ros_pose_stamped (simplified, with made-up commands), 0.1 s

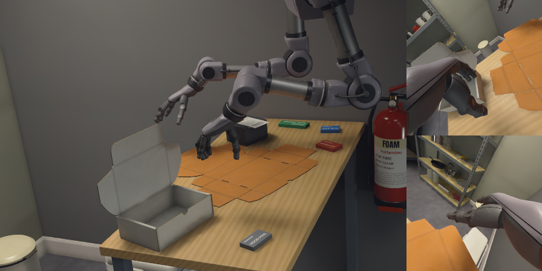R 468 -241 987, 12 17 -98, 98 -17 9, 75, tips 72 36 114, 28 127 113, 5 126 121, -17 119 117, -40 102 103. L 331 232 1032, -2 -4 -100, -88 47 0, 74, tips 15 -2 125, 25 -91 125, 5 -92 125, -15 -92 122, -37 -91 108. Base. Camera 358 1825 1665, 1 -94 -34, -99 3 -11
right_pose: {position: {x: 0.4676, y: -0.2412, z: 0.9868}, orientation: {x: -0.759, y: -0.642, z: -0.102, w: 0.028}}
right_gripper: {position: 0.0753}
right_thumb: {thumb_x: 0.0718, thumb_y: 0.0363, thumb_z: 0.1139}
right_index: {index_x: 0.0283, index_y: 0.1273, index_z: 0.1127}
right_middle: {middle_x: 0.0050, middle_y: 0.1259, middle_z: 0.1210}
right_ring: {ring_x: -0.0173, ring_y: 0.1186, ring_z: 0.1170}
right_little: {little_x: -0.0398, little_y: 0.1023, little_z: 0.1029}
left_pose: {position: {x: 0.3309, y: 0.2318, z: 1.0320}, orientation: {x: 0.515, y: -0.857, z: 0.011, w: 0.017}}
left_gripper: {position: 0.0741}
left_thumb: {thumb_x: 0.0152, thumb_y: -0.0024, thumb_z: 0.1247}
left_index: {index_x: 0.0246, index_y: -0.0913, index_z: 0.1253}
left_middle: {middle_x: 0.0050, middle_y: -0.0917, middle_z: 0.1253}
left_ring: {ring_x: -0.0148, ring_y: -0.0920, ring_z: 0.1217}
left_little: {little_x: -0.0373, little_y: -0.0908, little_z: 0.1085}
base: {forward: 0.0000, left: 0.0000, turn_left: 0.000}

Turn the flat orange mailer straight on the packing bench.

right_pose: {position: {x: 0.4676, y: -0.2412, z: 0.9866}, orientation: {x: -0.759, y: -0.642, z: -0.102, w: 0.028}}
right_gripper: {position: 0.0287}
right_thumb: {thumb_x: 0.0593, thumb_y: 0.1017, thumb_z: 0.0749}
right_index: {index_x: 0.0297, index_y: 0.1414, index_z: 0.0993}
right_middle: {middle_x: 0.0050, middle_y: 0.1504, middle_z: 0.1045}
right_ring: {ring_x: -0.0196, ring_y: 0.1409, ring_z: 0.1016}
right_little: {little_x: -0.0439, little_y: 0.1211, little_z: 0.0870}
left_pose: {position: {x: 0.3309, y: 0.2318, z: 1.0318}, orientation: {x: 0.515, y: -0.857, z: 0.011, w: 0.016}}
left_gripper: {position: 0.0742}
left_thumb: {thumb_x: 0.0153, thumb_y: -0.0020, thumb_z: 0.1249}
left_index: {index_x: 0.0247, index_y: -0.0914, index_z: 0.1253}
left_middle: {middle_x: 0.0050, middle_y: -0.0915, middle_z: 0.1253}
left_ring: {ring_x: -0.0151, ring_y: -0.0913, ring_z: 0.1217}
left_little: {little_x: -0.0371, little_y: -0.0908, little_z: 0.1086}
base: {forward: -0.0001, left: 0.0000, turn_left: 0.000}
